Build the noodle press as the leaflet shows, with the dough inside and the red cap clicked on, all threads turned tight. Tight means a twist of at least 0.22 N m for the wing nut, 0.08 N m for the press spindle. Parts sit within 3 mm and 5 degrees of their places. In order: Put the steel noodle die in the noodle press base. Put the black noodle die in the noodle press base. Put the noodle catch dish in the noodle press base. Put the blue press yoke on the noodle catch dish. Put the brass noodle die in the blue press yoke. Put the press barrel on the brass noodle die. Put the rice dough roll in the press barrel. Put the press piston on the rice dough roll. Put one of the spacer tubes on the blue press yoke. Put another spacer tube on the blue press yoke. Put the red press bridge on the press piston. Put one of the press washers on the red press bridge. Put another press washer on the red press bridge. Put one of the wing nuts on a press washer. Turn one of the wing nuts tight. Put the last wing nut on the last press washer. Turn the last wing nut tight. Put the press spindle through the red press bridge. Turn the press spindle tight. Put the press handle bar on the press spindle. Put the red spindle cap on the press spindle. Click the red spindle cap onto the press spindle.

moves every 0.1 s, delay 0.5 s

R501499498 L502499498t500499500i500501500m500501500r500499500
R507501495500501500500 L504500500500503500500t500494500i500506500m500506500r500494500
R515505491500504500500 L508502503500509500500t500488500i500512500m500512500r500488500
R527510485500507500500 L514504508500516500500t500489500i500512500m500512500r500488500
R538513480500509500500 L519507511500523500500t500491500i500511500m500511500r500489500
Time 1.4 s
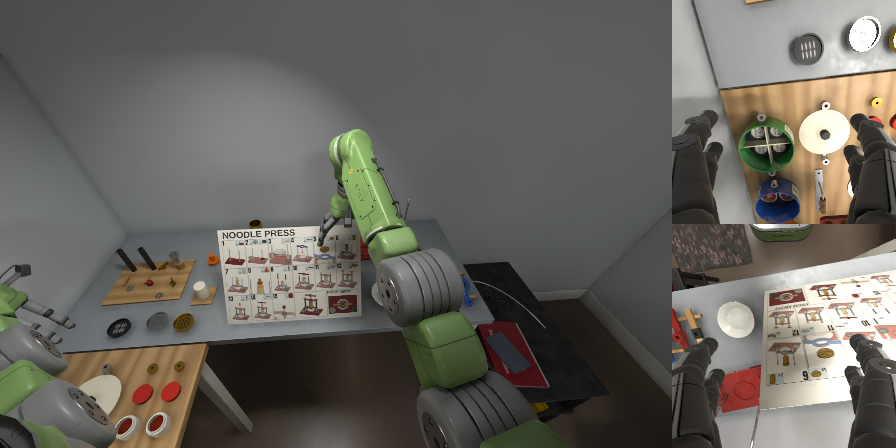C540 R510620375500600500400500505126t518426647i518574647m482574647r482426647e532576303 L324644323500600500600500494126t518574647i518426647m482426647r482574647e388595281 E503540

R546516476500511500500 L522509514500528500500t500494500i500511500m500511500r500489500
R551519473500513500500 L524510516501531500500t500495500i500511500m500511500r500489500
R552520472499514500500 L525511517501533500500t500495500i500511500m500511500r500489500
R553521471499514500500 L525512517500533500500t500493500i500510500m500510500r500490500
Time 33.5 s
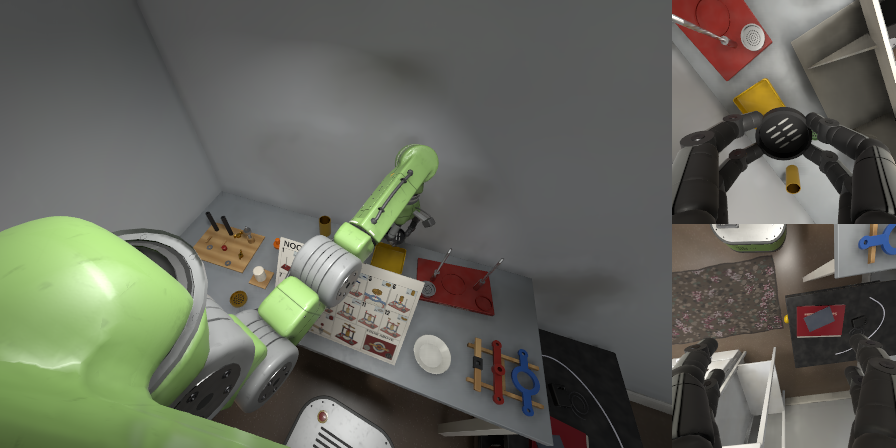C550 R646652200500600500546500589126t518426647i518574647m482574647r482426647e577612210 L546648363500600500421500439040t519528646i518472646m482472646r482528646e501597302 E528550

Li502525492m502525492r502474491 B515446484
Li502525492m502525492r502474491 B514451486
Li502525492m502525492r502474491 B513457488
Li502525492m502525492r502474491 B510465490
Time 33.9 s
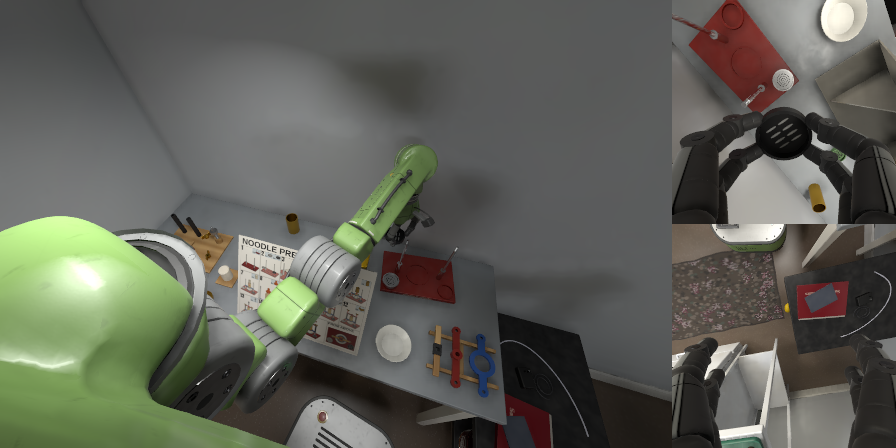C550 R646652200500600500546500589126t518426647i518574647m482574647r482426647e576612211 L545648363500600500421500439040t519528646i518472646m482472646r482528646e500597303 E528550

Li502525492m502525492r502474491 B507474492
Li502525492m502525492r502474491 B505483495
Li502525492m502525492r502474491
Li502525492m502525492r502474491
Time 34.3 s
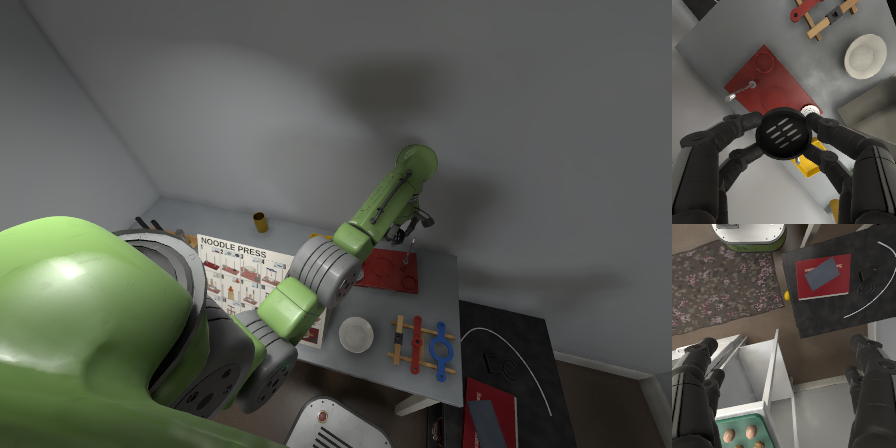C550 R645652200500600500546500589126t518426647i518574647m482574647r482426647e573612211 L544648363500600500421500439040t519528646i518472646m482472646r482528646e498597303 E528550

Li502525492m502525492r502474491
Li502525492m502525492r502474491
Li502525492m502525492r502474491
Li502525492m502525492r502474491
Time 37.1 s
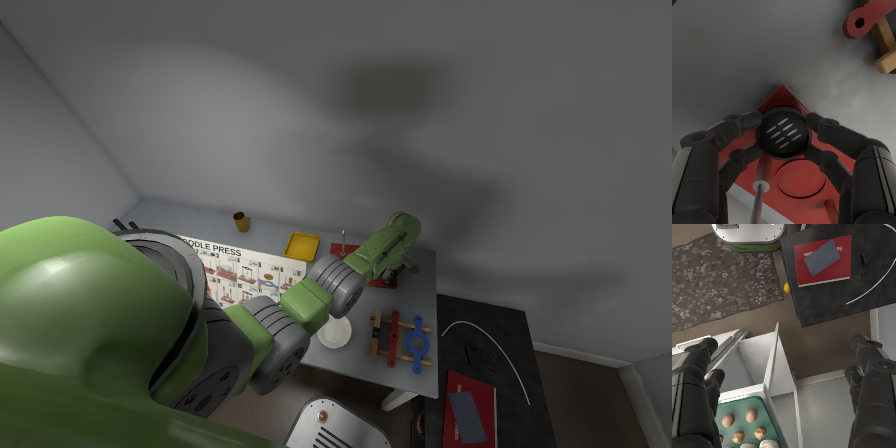C550 R645652200500600500546500589126t518426647i518574647m482574647r482426647e572612212 L548703361500600499421499439040t519528646i518472646m482472646r482528646e501615305 E528550

L499505500i501525492m501525492r501474491
L499505500i501525492m501525492r501474491
L500504501i501525492m501525492r501474491
L499505500i501525492m501525492r501474491
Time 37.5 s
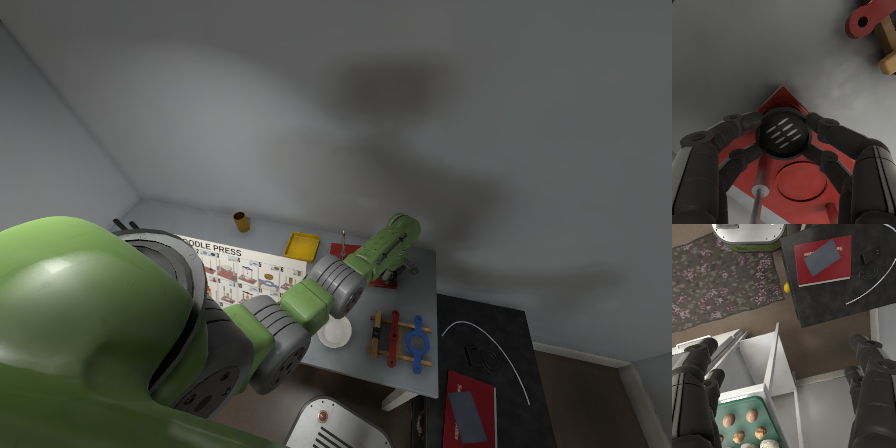C550 R646652200500600500546500589126t518426647i518574647m482574647r482426647e573612212 L549703361500600500421500439040t519528646i518472646m482472646r482528646e501615305 E528550

L498505499i501525492m501525492r501474491
L498505499i501525492m501525492r501474491
Li501525492m501525492r501474491
Li501525492m501525492r501474491
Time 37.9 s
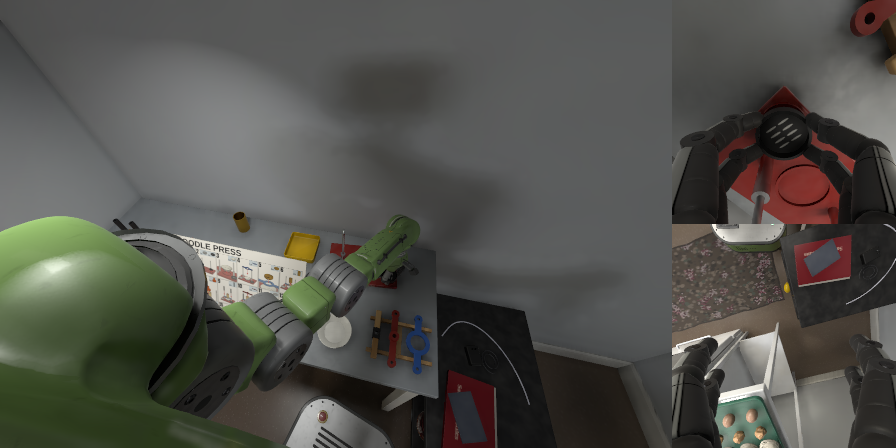C550 R645652200500600500546500589126t518426647i518574647m482574647r482426647e573612212 L549705361500600500421500439040t519528646i518472646m482472646r482528646e502615306 E528550

Li501525492m501525492r501474491
Li501525492m501525492r501474491
L499500499t500484496i501522494m501522494r501478493
Lt500493498i501509498m501509498r501490498
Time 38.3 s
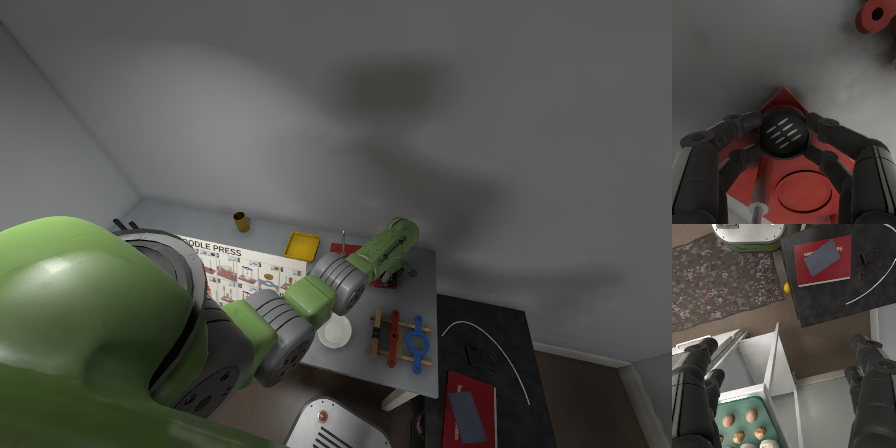C550 R645652200500600500546500589126t518426647i518574647m482574647r482426647e572612212 L549707361500600500421500439040t519528646i518472646m482472646r482528646e502615307 E528550

L499499499t500501500i500499500m500499500r500501500
hold
L499499500t499502500i500499500m500499500r500502500
Lt500502500i500499500m500499500r500502500
Lt500504500i500496500m500496500r500504500
L498491499t500511500i500489500m500489500r500511500
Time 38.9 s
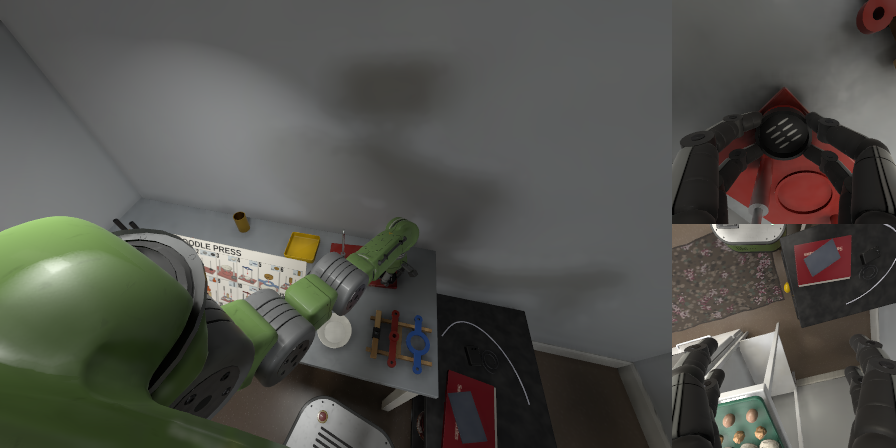C550 R646652200500600500546500589126t518426647i518574647m482574647r482426647e573612212 L549707361500600500421500439044t519529646i518470646m482470646r482530646e502615307 E528550

L497481498t500515500i500485500m500485500r500515500
L489475491t500517500i500482500m500482500r500517500
L479473481t500517500i500482500m500482500r500518500e476514473
L466479469t500518500i500482500m500482500r500518500
L457487461t500518500i500482500m500482500r500518500
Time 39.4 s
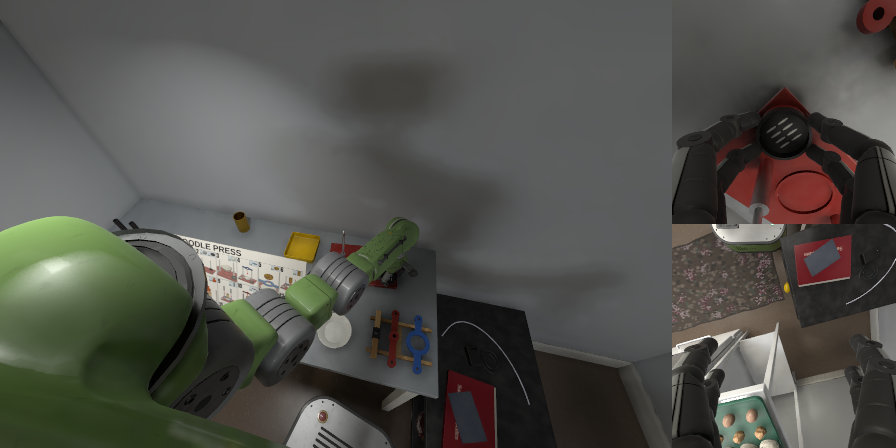C550 R645652200500600500546500589126t518426647i518574647m482574647r482426647e572612212 L549707361500600500421500439050t519533646i518467646m482467647r482533646e502615307 E528550

L453494456499501501500t500513501i500486500m500485500r500515500
L452495456t500508500
L452496457
L453496457499501500500i500499500
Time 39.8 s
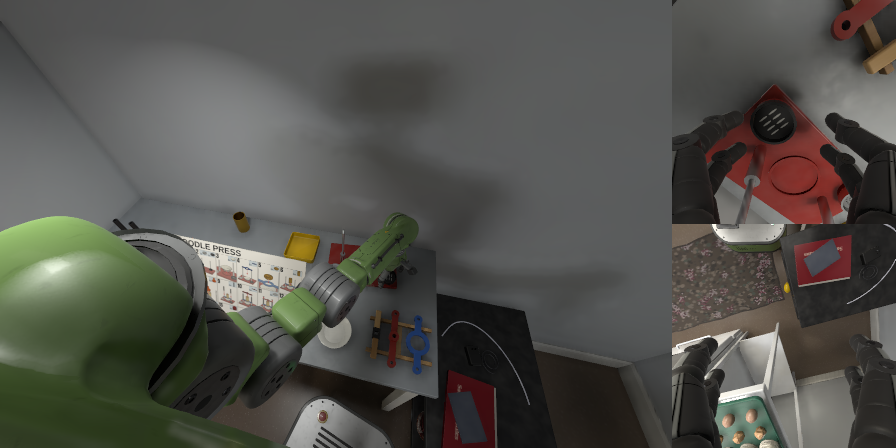C550 R645652200500600500546500589126t518426647i518574647m482574647r482426647e572612211 L543697356501600500421501439092t519554646i518446647m482447647r482553647e491621295 E528550

L453495457
L453495457500501501500
L460504463
L469515471
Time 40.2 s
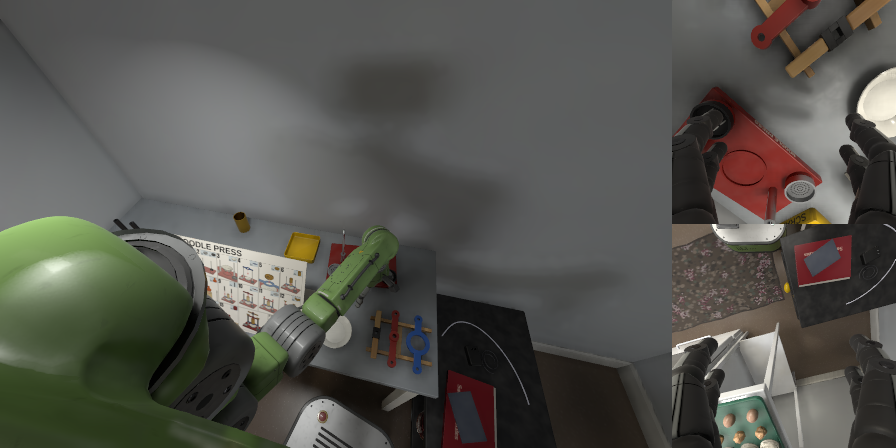C550 R646652201500600500546500589126t518426647i518574647m482574647r482426647e573612212 L525694339500600501420501439125t519570647i518429647m482429647r482571647e475626276 E528550

L481522483
L491522493
L498515500
hold
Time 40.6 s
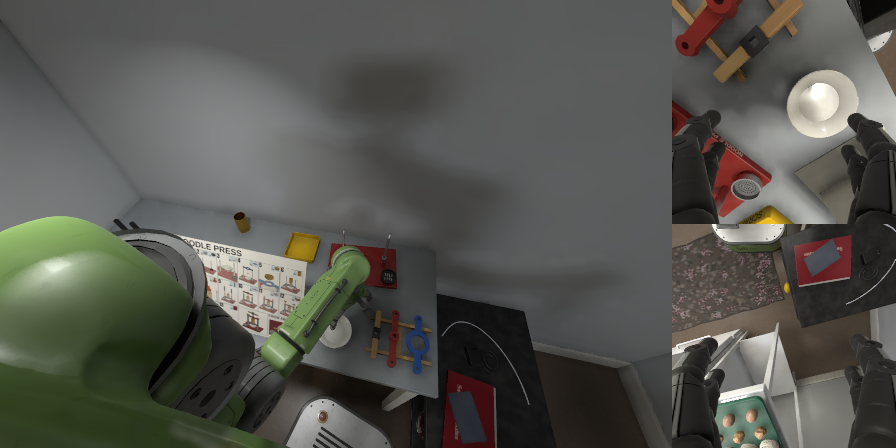C550 R646652201500600500546500589126t518426647i518574647m482574647r482426647e573612212 L506692322500600501419501441126t519571646i518429647m482429647r482571647e460625257 E528550

L499501500
hold
Lt500498500i500501500m500501500r500499500
L500506499t500492500i500507500m500506500r500493500
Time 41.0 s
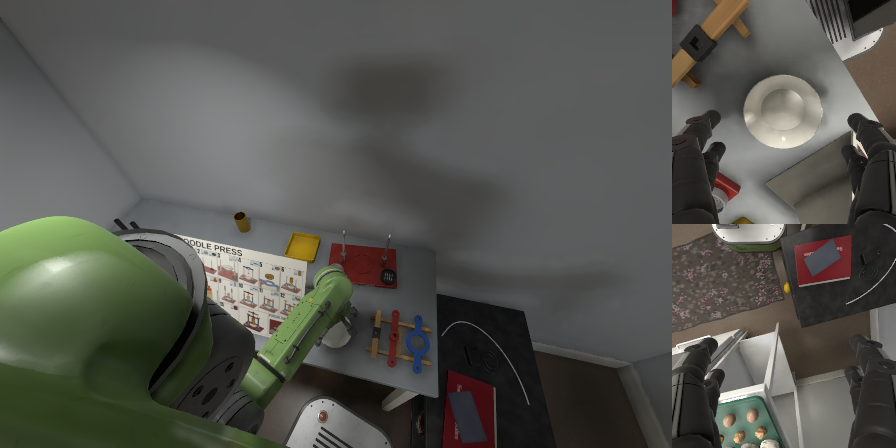C550 R646652201500600500546500589126t518426647i518574647m482574647r482426647e573612212 L500700316500600500419500441126t519571647i518429647m482429647r482571647e457626253 E528550

L502514498499501499500t500488500i500512500m500511500r500489500
L502520498t500490500i500511500m500511500r500489500
L501521499t500493500i500509500m500510500r500490500
L499517500t500495500i500504500m500503500r500496500
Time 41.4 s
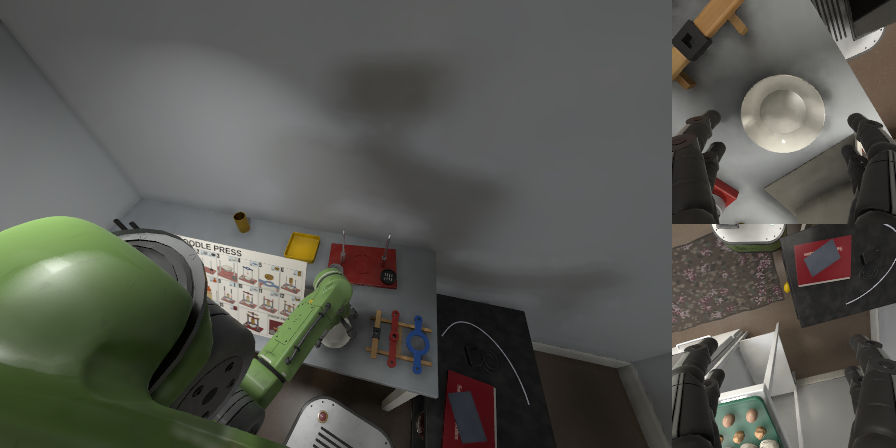C550 R646652201500600500546500589126t518426647i518574647m482574647r482426647e573612212 L499701316500600500419500441126t519571647i518429647m482429647r482571647e457627252 E528550

L499512500i500503500m500503500r500497500
L498507499t500505500i500504500m500503500r500496500
Lt500500501i500513501m500511501r500488501
Lt500498501i500513501m500512501r500487501
